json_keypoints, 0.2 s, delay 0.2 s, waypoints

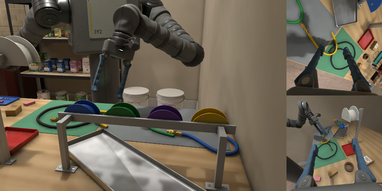R 259 -440 1060, 73 64 -23, 66 -75 1, 124. L 436 -120 956, 15 -38 -91, -10 -93 37, 68. Camera 1157 -329 1191, -86 40 -32, 43 90 0
{"right": {"points": [171.1, -517.0, 1087.0, 211.4, -385.9, 1059.1, 306.6, -493.9, 1060.9]}, "left": {"points": [418.1, -74.6, 1065.5, 431.8, -160.6, 971.9, 440.4, -79.2, 939.7]}}

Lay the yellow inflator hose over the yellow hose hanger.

{"right": {"points": [171.4, -517.4, 1087.2, 211.5, -386.1, 1059.9, 306.8, -494.0, 1060.9]}, "left": {"points": [407.4, -98.0, 1075.8, 430.0, -150.8, 963.2, 418.7, -73.4, 952.4]}}
